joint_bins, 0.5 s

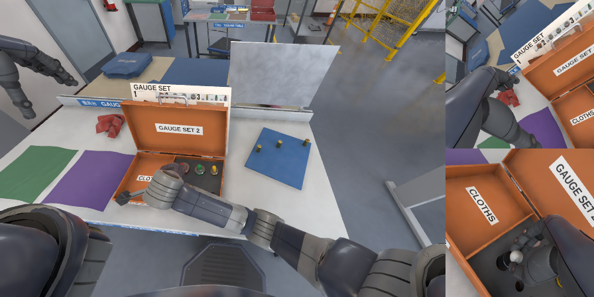R joints -44 36 -33 89 -9 -96 48, 332 210 76, 0 0 -100, 91 41 0, 13, tips 15 31 124, 24 60 126, 6 59 126, -10 43 55, -22 42 51. L joints 89 99 -38 98 99 -104 15, 368 400 413, 0 0 -100, -100 0 0, 96, tips 15 12 123, 21 -106 124, 4 -106 125, -13 -107 122, -28 -104 102. Torso joints 552. Base. Head 5 52. Camera 107 10 606, 61 5 -79, 9 -100 0

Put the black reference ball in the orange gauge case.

131 122 128 131 128 134 129 0 128 128 128 128 128 128 128 128 128 128 128 128 128 128 128 128 128 128 128 128 128 128 255 128 128 128 128 128 128 128 128 128 128 128 128 128 128 128 128 128 128 128 128 128
